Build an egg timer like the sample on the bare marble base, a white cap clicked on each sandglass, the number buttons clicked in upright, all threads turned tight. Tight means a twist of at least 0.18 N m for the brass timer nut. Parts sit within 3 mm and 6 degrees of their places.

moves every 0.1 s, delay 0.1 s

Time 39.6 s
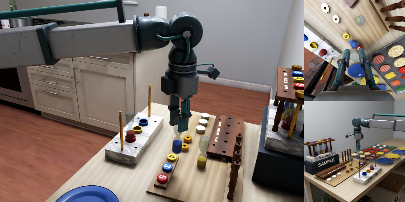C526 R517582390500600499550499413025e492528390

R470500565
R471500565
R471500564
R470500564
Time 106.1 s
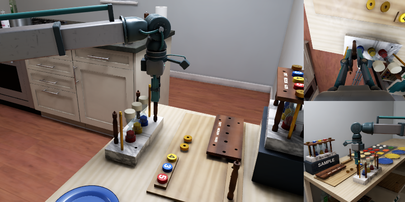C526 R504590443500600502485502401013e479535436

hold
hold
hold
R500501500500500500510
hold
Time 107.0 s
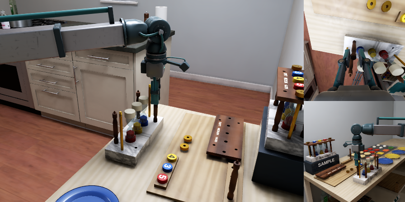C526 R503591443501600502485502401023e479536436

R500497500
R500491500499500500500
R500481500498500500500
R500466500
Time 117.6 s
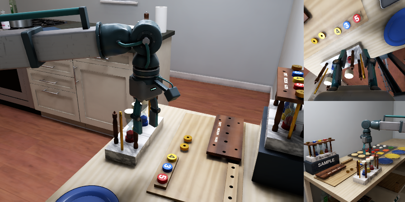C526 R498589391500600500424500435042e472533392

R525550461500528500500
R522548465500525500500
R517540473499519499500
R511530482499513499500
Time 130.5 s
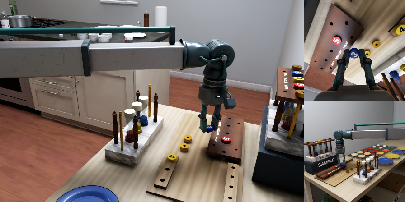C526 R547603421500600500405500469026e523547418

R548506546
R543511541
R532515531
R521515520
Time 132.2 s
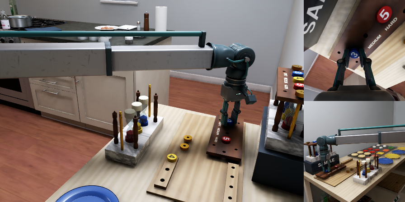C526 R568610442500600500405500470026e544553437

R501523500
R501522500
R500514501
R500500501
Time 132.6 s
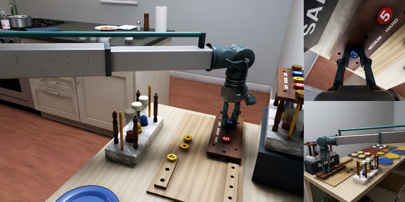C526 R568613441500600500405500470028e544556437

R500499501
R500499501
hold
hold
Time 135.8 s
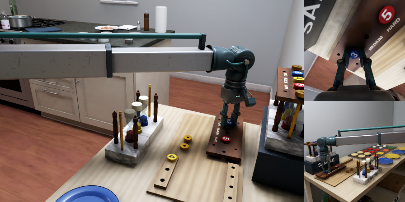C526 R568612442500600500405500470027e544555437

R500496500
R500492500
R500490500
R500489500
hold
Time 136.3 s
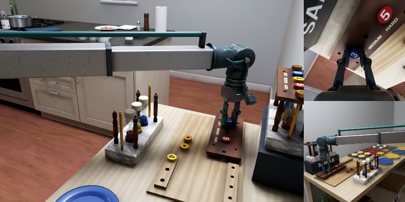C526 R568610442500600500405500470027e544553437

hold
hold
hold
R499502500
R499505500501500499500
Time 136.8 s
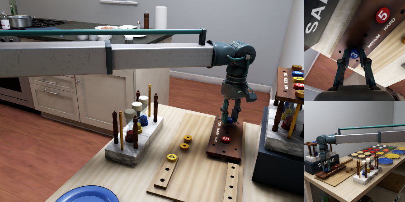C526 R568609442500600500405500470027e544551437

R499507501
R499507500
R500507500
R500508500
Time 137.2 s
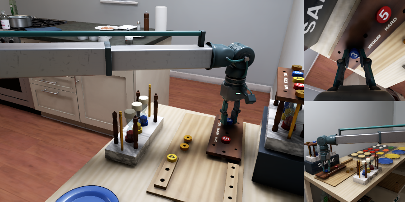C526 R568610442500600500405501470027e543553437

hold
R500507500500500500511
hold
hold
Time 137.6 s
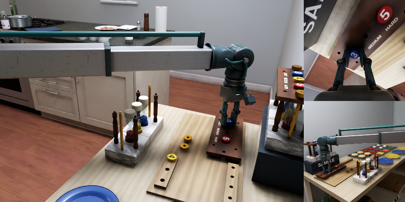C526 R568611442501600501405501470027e543554436

hold
R500499500
R500496500
R500493500
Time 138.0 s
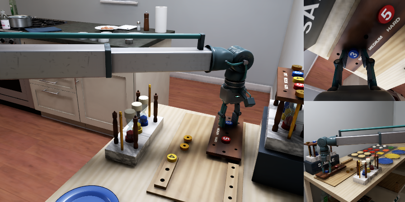C526 R568612442501600500405501470038e543555436

R500490500
R500491500
R500494500
hold
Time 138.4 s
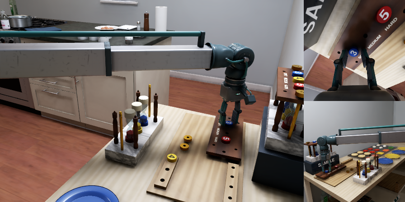C526 R568610442501600500405501470038e543553436

hold
hold
hold
R500500500500500500463
hold
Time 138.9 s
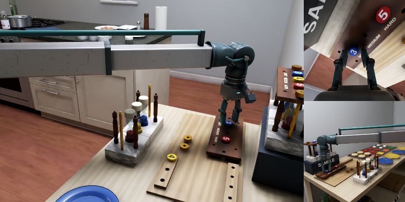C526 R568609442501600500405501470038e543552436

hold
hold
hold
hold
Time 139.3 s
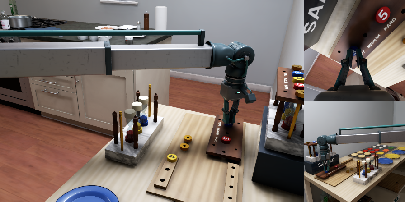C526 R568609442501600500405501470004e543552436

hold
hold
R501501500
R501503500
R501507500
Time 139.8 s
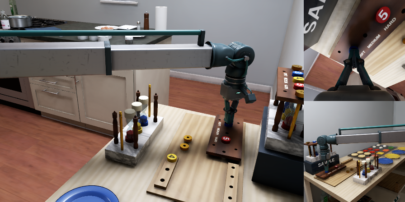C526 R568609442501600500405501470000e543552436

R500511500
R500514500
R500519500
R501521500
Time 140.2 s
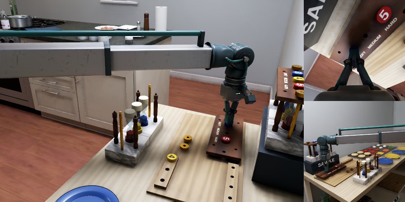C526 R568610442501600501405501470000e543553436

R501522500
R501516500
R501508500
R501502500
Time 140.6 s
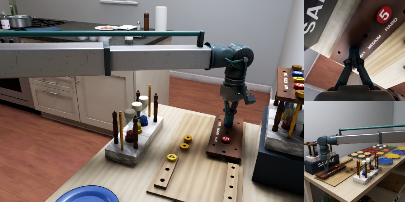C526 R568610442502600501405502470000e543554437

R501498500
R501496500
hold
R500496500
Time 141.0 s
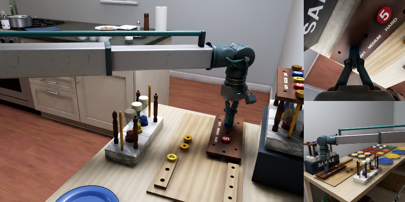C526 R568610442501600500405501470000e543553436

hold
hold
hold
R496495497
R491490493499499501500
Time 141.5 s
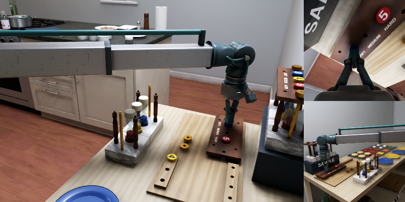C526 R568609442501600500405501470000e543552436

R480485483499498501500
R469483474500496501517
R457487464500495500500
R450492458500494500533
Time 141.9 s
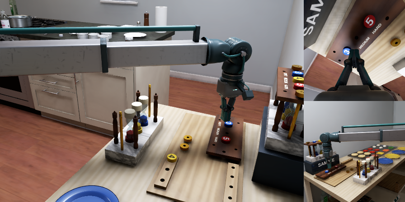C526 R562604436500600500405500467000e539548433

R445497455500493500500
R444499454500493500538
R444500453500493500500
R444500453500493500500
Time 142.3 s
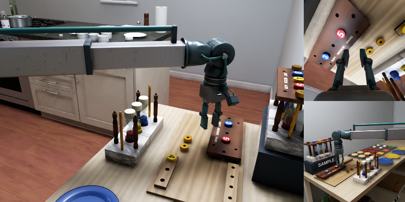C526 R545603422500600500408500461037e522547420

R444501453500493500500
R444504454500494501500
R449512457500494501500
R455521463500495501500
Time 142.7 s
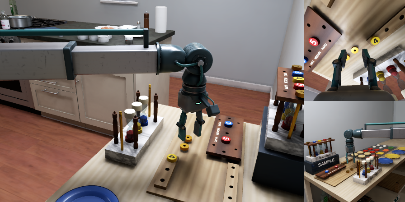C526 R527604407500600500411500454043e504547406

R467523472499496500500
R477520481
R488512490
R494507496500499500500
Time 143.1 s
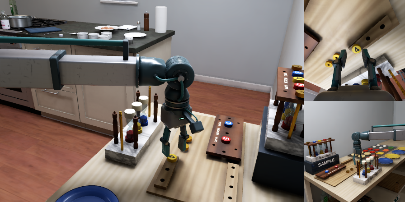C526 R517610398500600500413500450043e492552397

R498503498
hold
hold
hold
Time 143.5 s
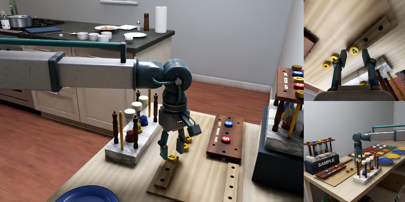C526 R516611397500600500414500450043e491554396

R500504501
R500507501
R500509501
R500509501
R500507500
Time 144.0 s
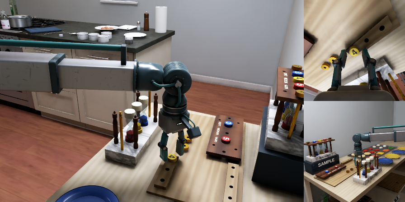C526 R516613397500600500414500450043e491555396

hold
R501502500
hold
R500500500500500500473
R500500500
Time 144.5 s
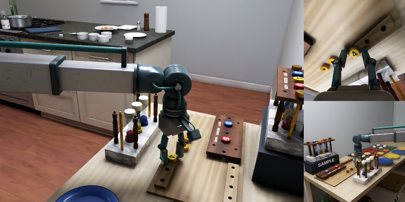C526 R516615397500600500414500450043e491557396

hold
hold
hold
hold
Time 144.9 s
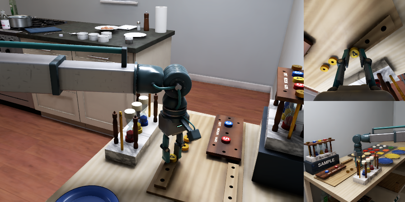C526 R516615397500600500414500450027e491557396

R500497500
R500490500
R502480501
R505468503
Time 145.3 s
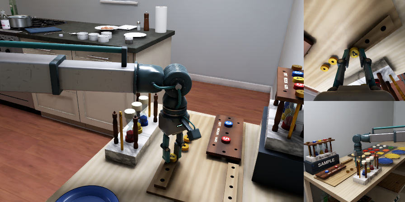C526 R516614397500600500414500450026e491556396

R515465510
R528472519
R542482528
R552492535
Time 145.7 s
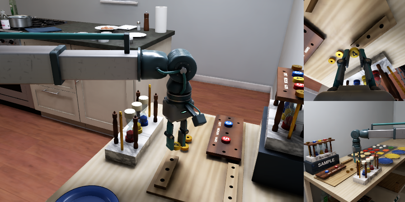C526 R520604399500600500414500450026e495547398

R558496538
R560499539
R561500540
R561500540
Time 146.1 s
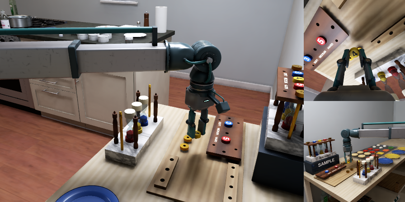C526 R537602411500600500414500450026e512546409

R558504539
R554510536
R544516529
R532518521
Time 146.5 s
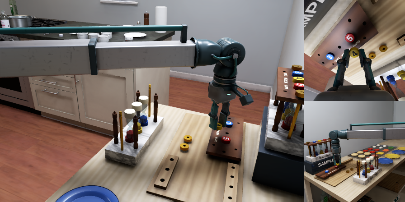C526 R555603424500600500414500450026e531546420

R519515513
hold
hold
hold
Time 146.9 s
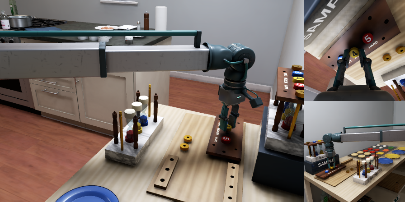C526 R563608429500600500414500450026e539551425

R501500500
hold
hold
hold
R500502500500500501500
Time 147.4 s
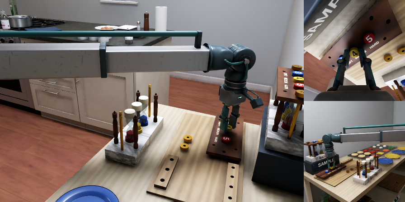C526 R564608429500600500414500450026e539551426

R500504500
R500505500
R500507500
R500511500
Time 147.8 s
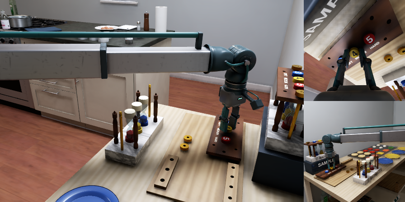C526 R564609429499600500414499450026e540552426

R500516500
R500519500
R500518500
R500518500
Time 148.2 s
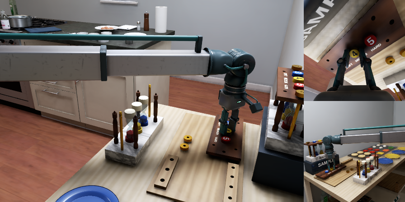C526 R564612429500600500414500450026e540554426

R500517500
R500510500
R500502500
R500500500
hold
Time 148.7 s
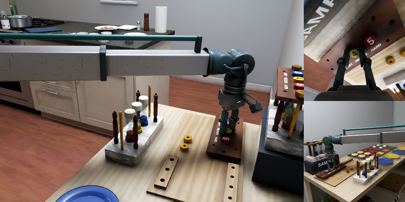C526 R564612429500600500414500450026e540555426

hold
hold
R500494500
R500486500
R496471500501500500500
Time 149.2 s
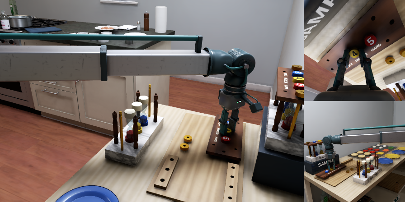C526 R564611429499600500414499450026e539554425

R491458500
R482451499
R474450499
R466452499
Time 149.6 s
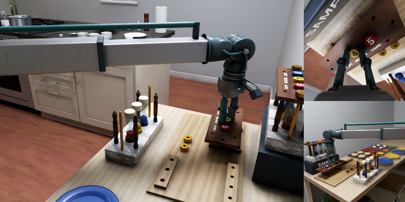C526 R561599429500600501414500450026e537544425

R461455499
R459456499
R458458499
R457458500499501500500
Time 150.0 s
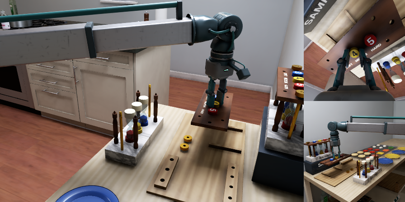C526 R549584429500600501414500450026e526531424

R456460500
R453464500
R450470499
R446480499
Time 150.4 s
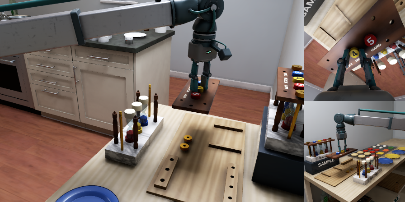C526 R534572428500600500413500451026e512520424

R443488499
R442495499
R441498499500501500507
R440499499
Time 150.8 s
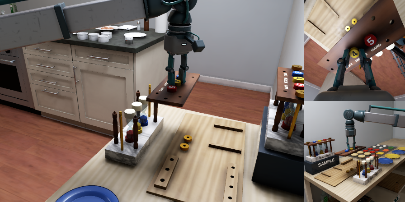C526 R517568428500600500413500450026e495516423

R441501499
R443507499
R448513499
R460516499
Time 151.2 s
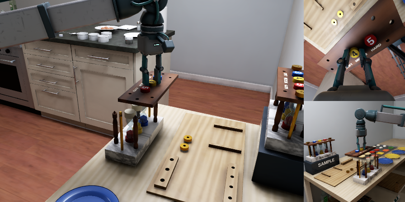C526 R498569427500600500413500451027e476517422

R472515499
R485511500
R493506500
hold
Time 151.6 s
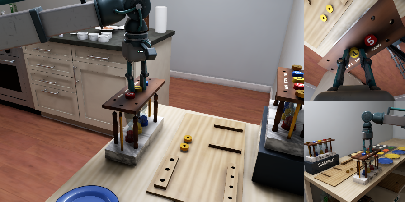C526 R489574427500600500413500451027e465521422

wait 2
R500500500
R500502500499501501500
R500504500
R500506500
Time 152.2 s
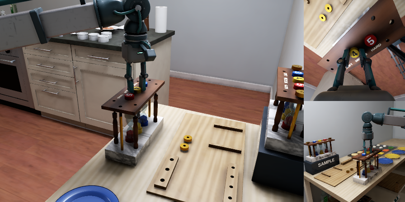C526 R489575427500600500412500452027e465522422

R500507500
R500507500
R500507500
R500507500
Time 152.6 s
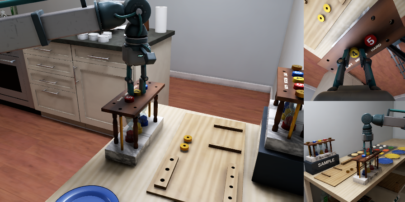C526 R489577427499600499412499452027e465524422

R500507500
R500507500
R500507500
R500507500
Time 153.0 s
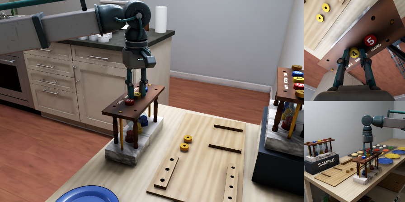C526 R489579427499600499412499452027e465526422

R499507500
R499506500
R499504500
R500502500
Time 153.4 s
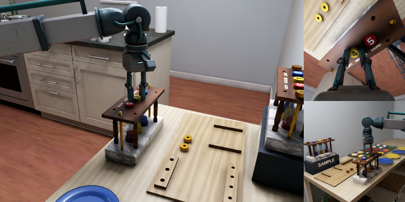C526 R489582427499600499412499452027e465528422

hold
hold
hold
R500501500500500500510
hold
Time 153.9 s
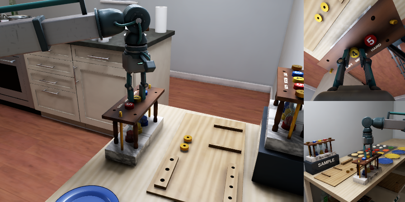C526 R489582427499600500412499452027e465528422

hold
hold
hold
hold
